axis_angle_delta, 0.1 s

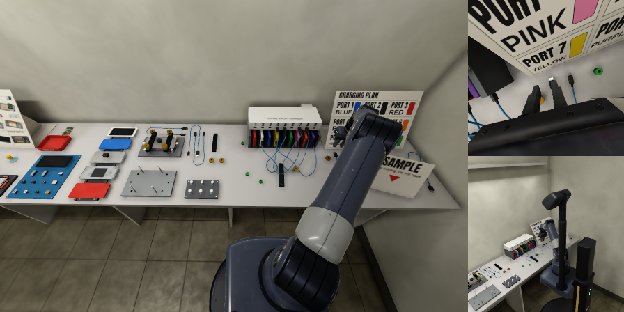R 627 -379 851, 17 -2 -99, -11 -99 1, 24. Base. Head 0 52. Camera 17 152 1541, 61 0 -79, 0 -100 0

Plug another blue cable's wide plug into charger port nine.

position: 0.0 0.0 -0.2; rotation: -0.78 -0.53 -0.33 0.1
base: 0.0 0.0 0.0
head: -0.2 -0.2
